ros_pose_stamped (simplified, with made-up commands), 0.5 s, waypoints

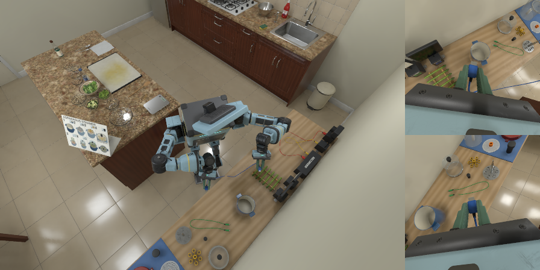R 488 -131 311, 61 -24 -76, -37 -93 0, 20. L 475 243 381, 57 -17 -80, -29 -96 0, 20. Base. Camera 872 -238 1643, -51 12 -85, 26 97 -2
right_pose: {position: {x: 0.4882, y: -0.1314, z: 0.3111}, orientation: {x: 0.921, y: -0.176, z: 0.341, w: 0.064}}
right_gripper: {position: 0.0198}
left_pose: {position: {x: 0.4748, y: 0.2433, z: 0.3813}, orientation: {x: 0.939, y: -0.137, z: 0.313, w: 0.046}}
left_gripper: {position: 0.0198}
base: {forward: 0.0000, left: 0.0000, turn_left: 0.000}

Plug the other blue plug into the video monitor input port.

right_pose: {position: {x: 0.4861, y: -0.1383, z: 0.4377}, orientation: {x: 0.936, y: -0.038, z: 0.351, w: 0.014}}
right_gripper: {position: 0.0000}
left_pose: {position: {x: 0.4774, y: 0.3079, z: 0.4505}, orientation: {x: 0.947, y: -0.032, z: 0.321, w: 0.008}}
left_gripper: {position: 0.0000}
base: {forward: 0.0000, left: 0.0001, turn_left: 0.000}
